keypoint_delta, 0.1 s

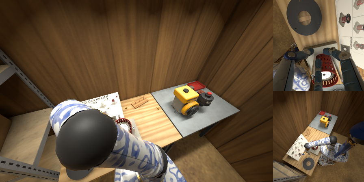R -299 581 261, -1 100 0, 39 0 92, 28, tips 0 -22 146, 19 11 147, -19 11 147. Base. Camera 842, 0 67 75, 100 0 0

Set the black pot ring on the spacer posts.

R501500500498499495501499504t500500500i500500500m500500500 B497530556
